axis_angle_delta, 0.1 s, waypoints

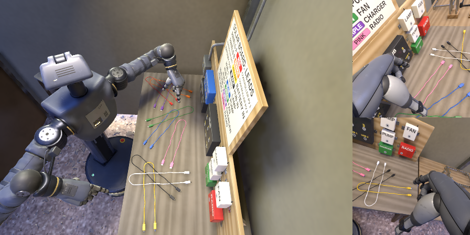R 386 -287 361, -6 25 -97, 97 26 1, 72, tips 15 -12 123, 15 106 124, 6 44 75, -10 40 67, -21 39 60. L 394 280 346, -7 -26 -96, -97 23 0, 69, tips 15 11 124, 15 -103 124, 6 -44 75, -10 -40 67, -21 -39 60. Base. Camera 723 -299 1116, -25 50 -83, 86 51 5

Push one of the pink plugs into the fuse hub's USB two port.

right position: 0.1 0.0 0.0; gripper: 7.1; thumb: 0.0 0.0 0.0; index: 0.0 0.0 0.0; middle: 0.0 -0.1 0.1; ring: 0.0 0.0 0.0; little: 0.0 0.0 0.0
left position: 3.3 -3.9 -6.3; rotation: -0.56 0.12 0.82 7.2; gripper: 4.6; thumb: 0.0 -1.6 0.1; index: 0.0 1.7 0.1; middle: 0.0 0.1 0.1; ring: 0.0 0.0 0.0; little: 0.0 0.0 0.0
base: 0.0 0.0 0.0
